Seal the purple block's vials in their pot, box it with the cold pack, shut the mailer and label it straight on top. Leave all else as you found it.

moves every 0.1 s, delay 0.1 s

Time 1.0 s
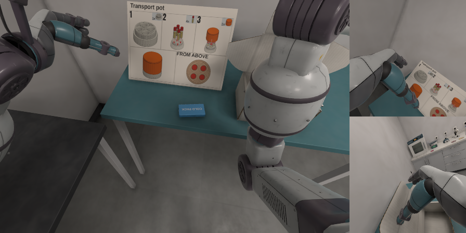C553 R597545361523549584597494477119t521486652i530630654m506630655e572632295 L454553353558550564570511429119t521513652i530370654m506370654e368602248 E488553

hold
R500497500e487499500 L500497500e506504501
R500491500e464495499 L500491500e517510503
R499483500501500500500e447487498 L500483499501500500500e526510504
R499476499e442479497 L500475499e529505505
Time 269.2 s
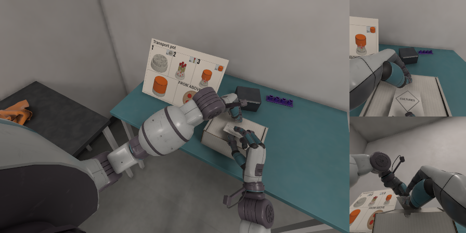C550 R560627336473516595539412526005t523540653i524577655m508554593e535655171 L572636362557581488478500402000t524448653i526433655m509444579e438644305 E529550

R501501502t498498500
hold
hold
hold
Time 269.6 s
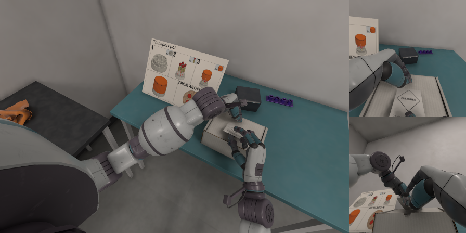C550 R560627336473516595539412526007t521538653i524577655m508554593e535656171 L572636362557582488478500402000t524448653i526433655m509444579e438644305 E529550

Ri500498500 L501497501
R501501501i500495500 L499485502
L491475507t499491497
Ri500495500 L481471512
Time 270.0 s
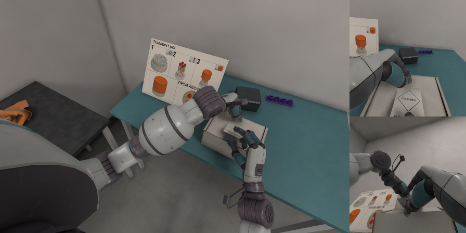C550 R560627336473516595539412526006t521537653i524575655m508554593e535655170 L572634362556582487478500402000t523448653i525433655m509444579e439643306 E529550

Rt501500500i501495500 L470474517
Ri501495500 L466474520e476485517
Ri501495500 L471479518e478486514
R500500500t500504500i500497499m500500499 L480486514
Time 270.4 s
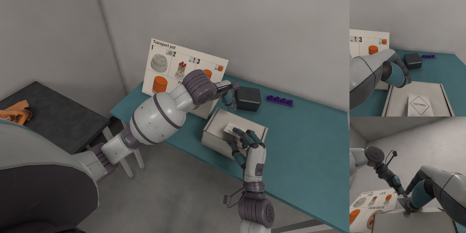C550 R560627336473516595539412526003t521537653i525568655m508554593e535655171 L562622368556582488478500402000t522448653i525433655m509444579e433639312 E529550

R500496500t500507498i500495497m500500496 L490494507
R500490499t501509498i501494497 Lt499498499i500504499m500500499
R501486500m500500496 Lm500500502
R501486501t500505499i500496499m500500496 Lm500501504
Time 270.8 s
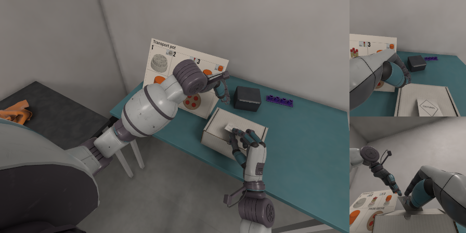C550 R560625336473516595539412526000t522543652i526562653m508554590e536656171 L556619372556582487478500402000t522448653i525433655m509444579e429636315 E529550

R503487505m500500496 Li501504499m500501505
R505489510t500505499i501496499m500500496 Lt500497499m500501504
R509493516i501495499m500500496e518504515
R511499519m500500496e516504518
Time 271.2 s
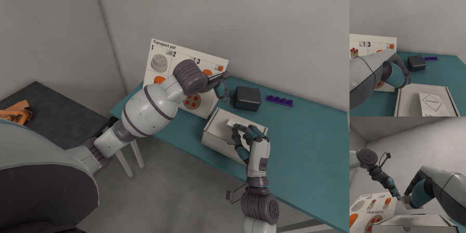C550 R562619339473516595539412526000t522545652i526562653m508554584e544657174 L556619372556582488478500402000t522449653i525433656m509446584e429636315 E529550

R512502519t501506498i501494498m500500496e512504518 Lm500500501
R510502515e508503516
R505501509m500501498e505501509 Lt500498499i501503499
R502500503e502500503
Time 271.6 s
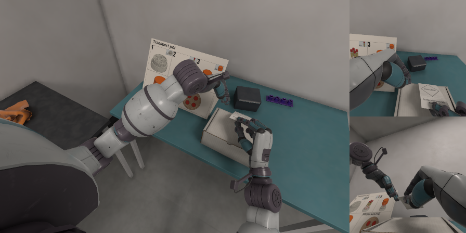C550 R565619345473516595539412526000t522544652i526561653m508554580e547658179 L556619372556582487478500402000t522449653i525433656m509446585e429636314 E529550

R500500500m500501499
hold
hold
hold
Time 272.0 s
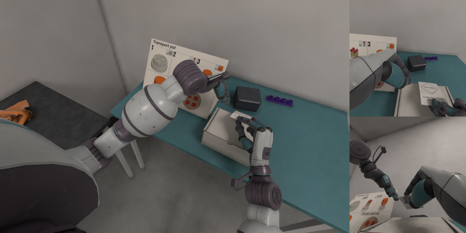C550 R566619346473516595539412526000t522544652i526561653m508556579e548658180 L556619372556582487478500402000t522450653i526433656m509446585e429636315 E529550

hold
hold
R499500499
hold
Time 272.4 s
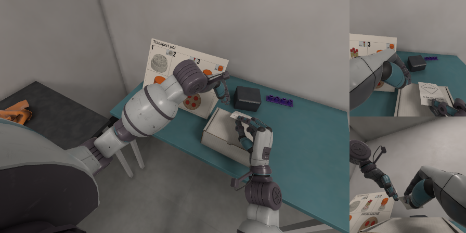C550 R566619346473516595539412526000t522544652i526561653m508556579e548658180 L556619372556582487478500402000t522450653i526433656m509446585e429636315 E529550

hold
hold
R500508498502498500500 L508503495
R499516496503495499500e494500501 L515506489
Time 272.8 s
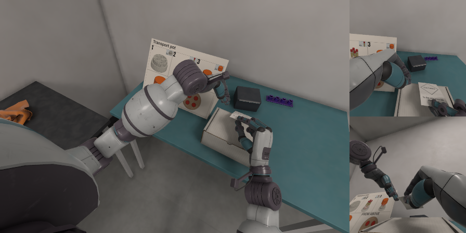C550 R566619346473516595539412526000t522544652i526561653m508556579e548658180 L556619372556582487478500402000t522450653i526433656m509446585e429636315 E529550

R499522496503494499500e496501501 L520509485
R501519497503495499500e499501502 L521508484
R500516499502497500500 L522509484
R500510500 L521509484
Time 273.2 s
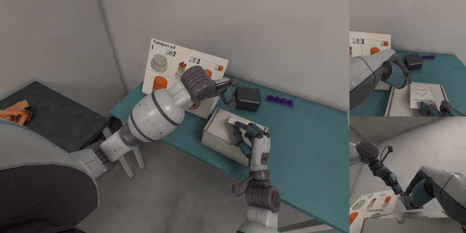C550 R565626344467513594536410525000t522544652i526561653m508556579e545658180 L563621367556582487478500402000t522450653i526433656m509446585e434639312 E529550

R500506500 L517516485
R500503500 L514522487
L507526491
L502526495
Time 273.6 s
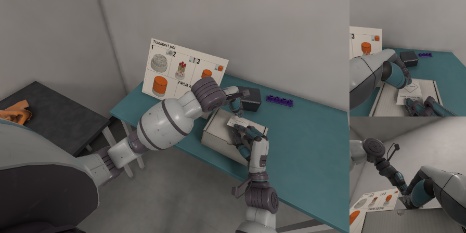C550 R565629344466512593536410524000t522544652i526561653m508556579e543658181 L571629360556582487478500402000t522450653i526433656m509446585e439643307 E529550

L499523498
L500516500e493501495
L500508500
Lt499496498i501504498
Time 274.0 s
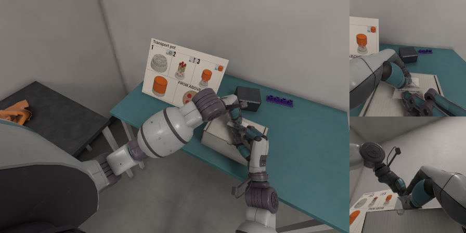C550 R565628344466512593536410524000t522544652i526561653m508556579e544658181 L571636360556582487478500402000t523449653i526433656m509446585e437644305 E529550

Lt498497499i500503499m500500499
Lt498495498i500507498
Lt499491497i501510497m500499497
Lm500500497
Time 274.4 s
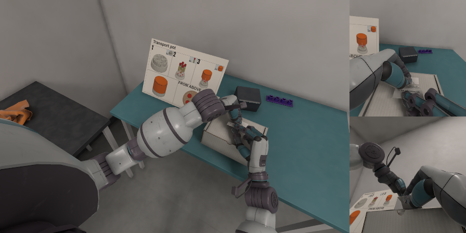C550 R565629344466512593536410524000t522544652i526561653m508556579e544658181 L571636360556582487478500402000t523449652i526433655m509446584e437644305 E529550

L500505501i501510497m500500497
Lm500499497
R501499502 Lt499491498
Lm500499498
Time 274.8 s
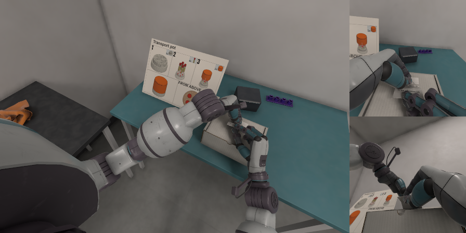C550 R565629344466512593536410524000t522544652i526561653m508556579e544658181 L571636360556582487478500402000t523449652i525434655m509445581e437644305 E529550

Lt499490497i501510496
Lt499490497
hold
Rt501503499i500497499
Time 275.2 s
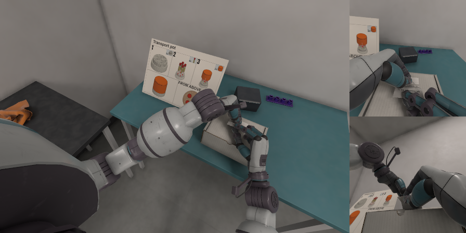C550 R565629345466512593536410524000t522545652i526561653m508556579e544658182 L571636360557582487478500402000t523448653i525433655m509444579e437644305 E529550

R501499501t500501500i500499500
R501498501t500499500i500501500
R502497502
R502497502t500499500i500502500
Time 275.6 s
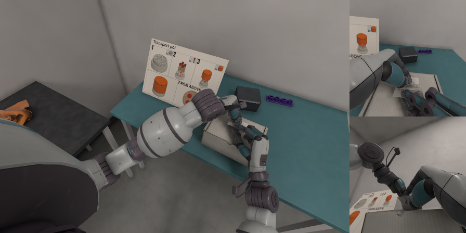C550 R565628345466512593536410524000t522544652i526561654m508556579e544658182 L571636360557582487478500402000t523448653i525433655m509444579e437644305 E529550

R502497502t500499500
R501498501t500495500i499506500m500500501
R501499501t500492501i499511501m500499506
Rt499491501i498511501m500498509
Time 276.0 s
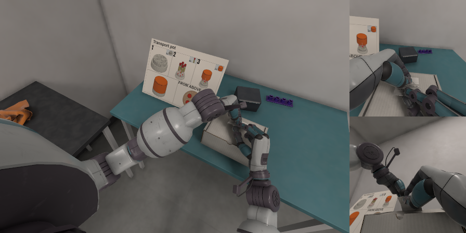C550 R566627345466512593536410524000t522540652i525566654m508556579e545658182 L571636360557582487478500402000t523448653i525433655m509444579e437644305 E529550

Rt500493501i499508501m500500506
Rt500494501i499504501m500500503
Rm500500503
R499500500m500500503
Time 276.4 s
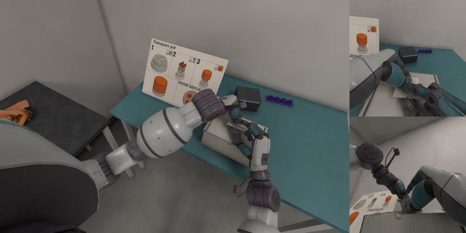C550 R566627345466512593536410524012t520533653i524576655m508555587e545658182 L571636360556582487478500402000t523448653i525433655m509444579e437644305 E529550

R498500498t502499500m500500503
R497501496t502500500i500501499m500500503
R497501496t502501500
R497500496i500501500m500500502
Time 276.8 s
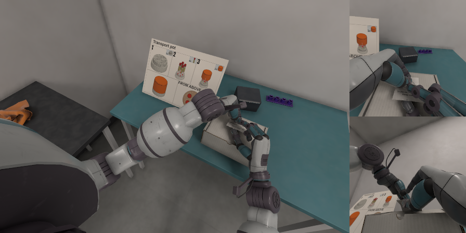C550 R565627344466512593536410524013t521532653i524576655m509554591e545658181 L571636360556582487478500402000t523448653i525433655m509444579e437644305 E529550

R497499495t502502500
R496499494t503503500
R495499492t505505500
R494499491
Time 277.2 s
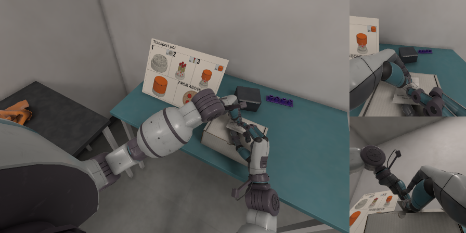C550 R564627342467512594536410524015t518530654i524577655m509554593e543658179 L571636359556582487478500402000t523448653i525433655m509444579e437644304 E529550

R494499489t507506499
R495499491t507506499e502498489 Li502511497
Rt507506499e504499493
Rt507506499
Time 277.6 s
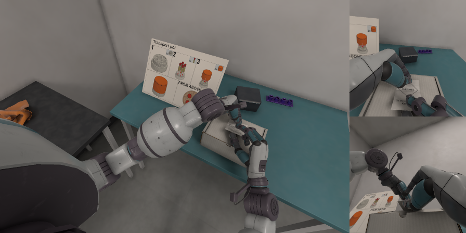C550 R562627339467512594536410524012t519533653i524577655m509554593e542657175 L571636360556582487478500402000t523448653i525433656m509444579e437644305 E529550

Rt506505499 Lt499492498i501510497
Li501509497m500500501
Rt502501500 Lt499494498i501508498m500501502
Rt497498501 Lt498496499i501506499m500501505
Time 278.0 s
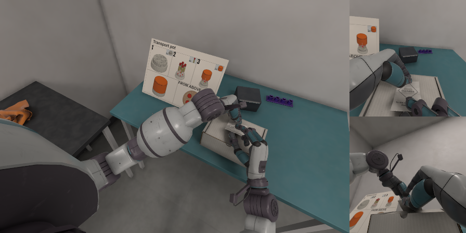C550 R562627338466512593536410524007t526538653i524577655m509554593e542657175 L571636360556582487478500402000t523448654i525433656m509444579e437644305 E529550

Rt496499501 Lt498495498i501507498m500501505
Lt498498498i501505498m500501505
Rt498502500 Lt498501499i500501500m500501505
Rt499502500 Lt498498498i501502499m500500505
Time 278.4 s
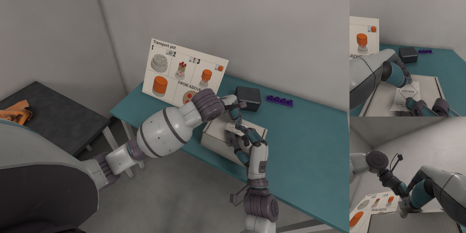C550 R562627338466512593536410524008t522537654i524577655m509554593e542657175 L571636360556582487478500402000t523449653i525434655m509445585e437644305 E529550

Lt498494498i501506498m500500503
Lt499491497i502509497m500500497
Lt498495498i501504499
Lt498496498i501502499
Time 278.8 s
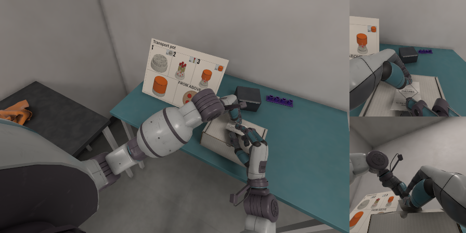C550 R562627338466512593536410524006t521539654i524577655m509554593e542657175 L571636360556582487478500402000t524450653i526435655m509446588e437644305 E529550

Lt498499499i500499500m500499499
Lt498496498i501503499
R500501501499500501500 Lt498493497i501505498m500499499
R501503501497500501500 Li501506498m500500497
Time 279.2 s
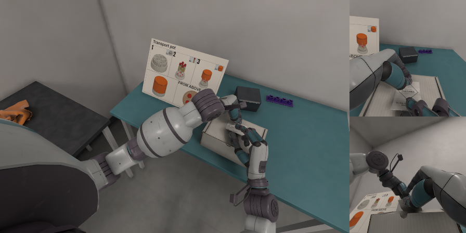C550 R562627338466512593536410524006t521539654i524577655m509554593e542657175 L571636360556582487478500402000t524451652i526435655m509445585e437644304 E529550

R501504500496500502500 Li501505498m500500496
R501505500496500502500 Lt498494497i500503498
R500505500497500502500 L500498499t497499499i499498500m500499497
R500504501497500502500 L498489499t497500499i499497500m500500501
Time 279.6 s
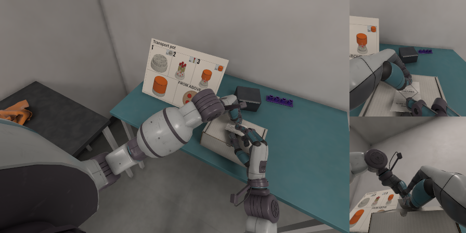C550 R562628338466515593538412528006t521539654i524577655m509554593e544656173 L571636360556582487478500402000t524451652i527436655m509445581e437644304 E529550

R501503501497500502500 L493486495i500496501m500501503
L487488488m500501504
L482496482
L480499480m500500502
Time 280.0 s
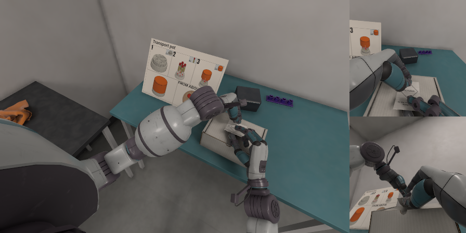C550 R562629338466518592540414532006t521539654i524577655m509554593e547656172 L568632357556582488478500402000t521453651i527436655m509446583e435644304 E529550

L484505484i500497500
L490511490
L495514496
L498514498
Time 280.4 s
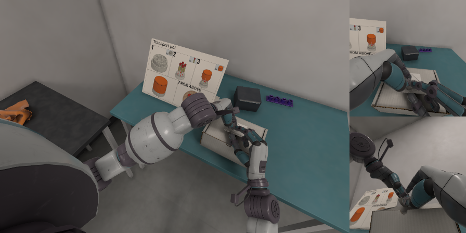C550 R562629338466518592540414531006t521539654i524577655m509554593e547656172 L562633351556582488478500402000t521453651i527436655m509446585e429645299 E529550

L500510499i499497500
hold
L500503500t500496499i500499500
Lt500492498i501503499m500500499
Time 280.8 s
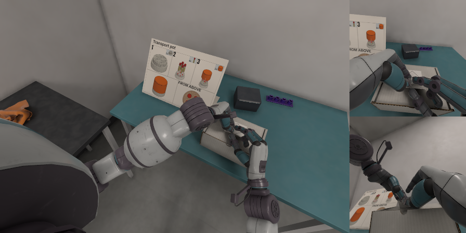C550 R562629338466518592540414531006t521539654i524577655m509554593e547656172 L561636351556582488478500402000t522452651i526436655m509446585e427646298 E529550

Li501503498m500500497
R500500500 Lm500500496
Lt499493497i500502498m500500496
Lt499498498i500497500m500500496
